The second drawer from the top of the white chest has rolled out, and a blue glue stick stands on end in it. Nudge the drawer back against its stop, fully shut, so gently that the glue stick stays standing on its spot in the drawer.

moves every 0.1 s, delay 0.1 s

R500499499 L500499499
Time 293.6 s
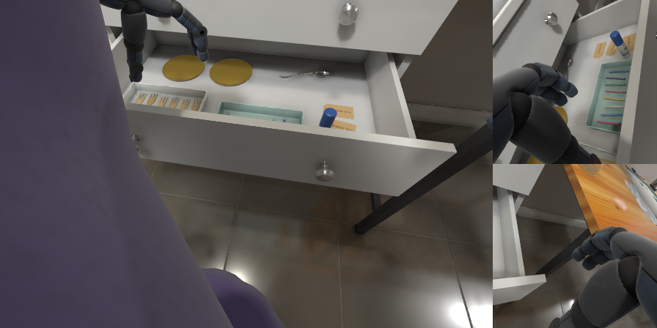C557 R568538289499600500582501557083t517489604i526592607m507592607e589480213 L474554325499600500418499442083t517511604i526408607m507408607e387507282

Le498495509
Le493483521
Le492476528
Le494474530
Le497475530
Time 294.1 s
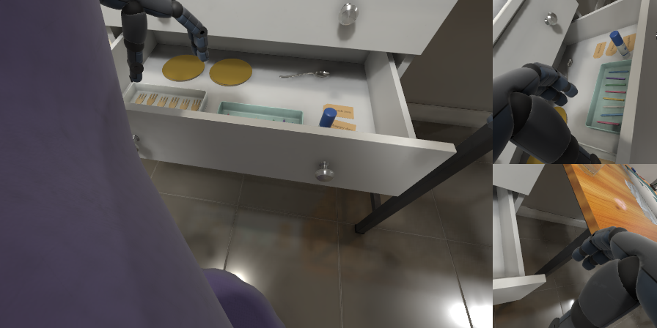C557 R568538289499600500582501557083t517489604i526592607m507592607e589480213 L474554326499600500418499442083t517511604i526408607m507408607e385501289

Le499476529
L500498498e502476529
Le503476528
Le505478526
L500499499e506480525
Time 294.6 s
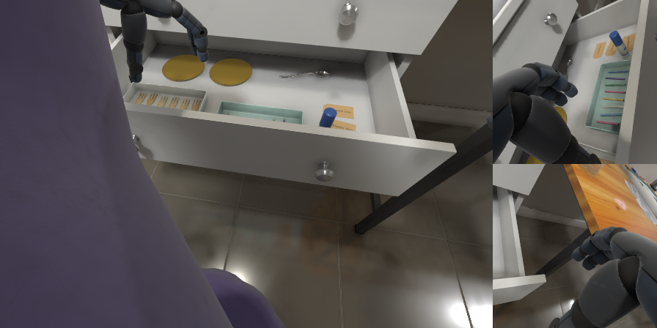C557 R568538289499600500582501557083t517489604i526592607m507592607e589480213 L474554325499600500418500442083t517511604i526408607m507408607e384487304

Le508479526
L498504494501501498500e504487513
Re499500500 L493511486502502494500e493502487
R499499498e499502501 L489516476505501491500e485518460
L489517468507500491500e483526440
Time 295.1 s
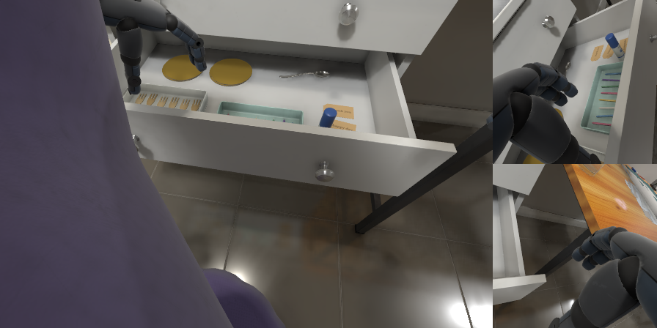C557 R568538289499600499582501557083t517489604i526592607m507592607e589480213 L473557322505600503418506444083t517511604i526408607m507408607e384480309

Re500502500 L491517463509498493500e487530426
L493517462510496496500e496529419
L495518463510495498500e506526415
L496521468509494500500e516522415
L498526476509493501500e525521425
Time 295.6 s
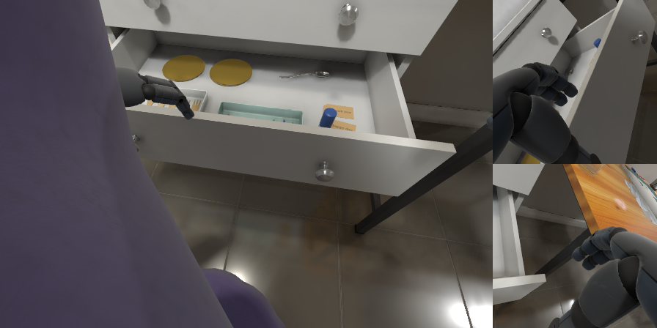C557 R568538289499600499582501557083t517489604i526592607m507592607e589480213 L469568303513597520422522441083t517511604i526408607m507408607e380494268

L501530485508493502500e528522444
L502531494507494502500e527523466
L502527500506495502500e523522483
L502519502504496502500e515516492
L501508501
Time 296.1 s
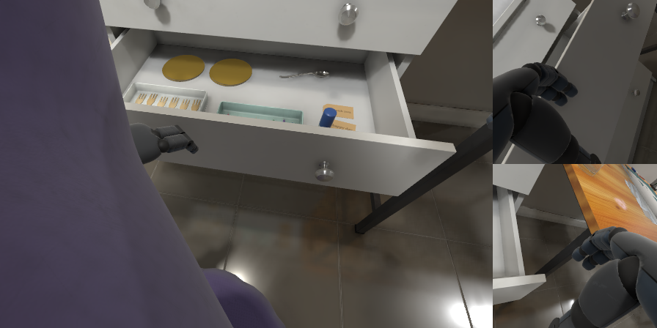C557 R568538289499600500582501557083t517489604i526592607m507592607e589480213 L470583299507594533428528436083t517511604i526408607m507408607e394505241

hold
hold
L499499500
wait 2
L499498499
hold
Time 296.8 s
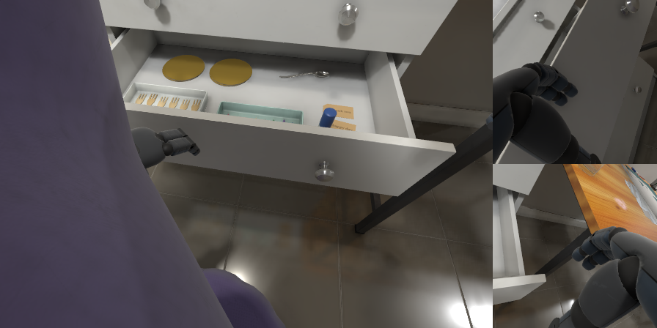C557 R568538289499600500582501557083t517489604i526592607m507592607e589480213 L470585299506594534429528436083t517511604i526408607m507408607e396507240

hold
hold
L500499501
L500499504e494503515
L500499506e494504518
L501499508e496504514
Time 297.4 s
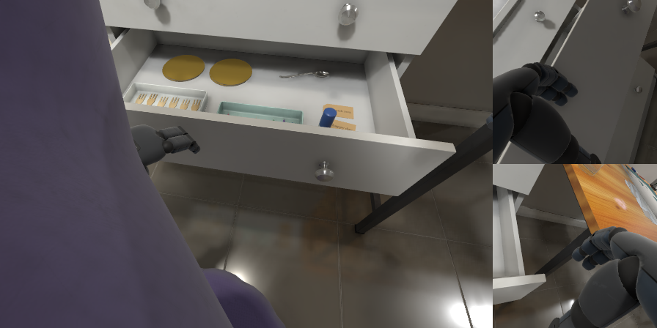C557 R568538289499600500582501557083t517489604i526592607m507592607e589480213 L470584300506594534429528436083t517511604i526408607m507408607e395507242

L501499508
L501499508
L501499508
L501498509
L502498511
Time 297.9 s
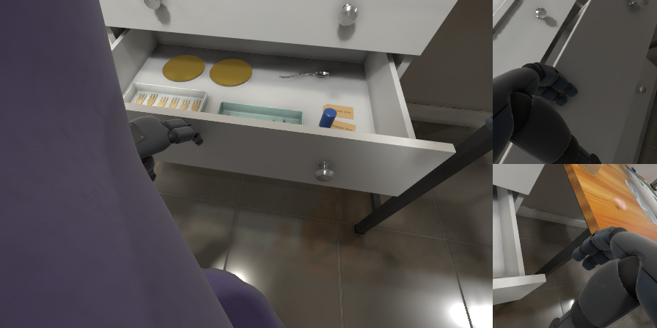C557 R568538289499600500582501557083t517489604i526592607m507592607e589480213 L471585305506594534429528436083t517511604i526408607m507408607e393510248

L502499515
L503499522
L504499526m500497500
L505499531m500496499
L505499534
